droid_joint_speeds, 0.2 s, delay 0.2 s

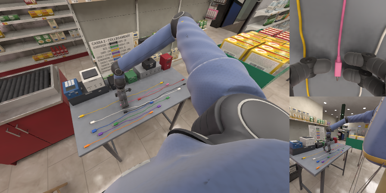R joints 95 41 -124 109 -55 -4 -18, 680 -222 6, 0 8 -100, -99 11 1, 18, tips 0 -21 158, 15 19 160, -15 19 160. Torso joints 841. Base. Head -36 50. Camera 120 -52 772, 52 -38 -77, -59 -81 0

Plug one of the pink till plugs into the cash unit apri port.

[-0.01, 0.00, 0.00, 0.00, 0.01, -0.01, 0.00, 0.88, 0.000, 0.000, 0.000, 0.000, 0.000, 0.000, 0.000, 0.000, 0.000, 0.000, 0.000, 0.000, 0.00, 0.00, 0.00]
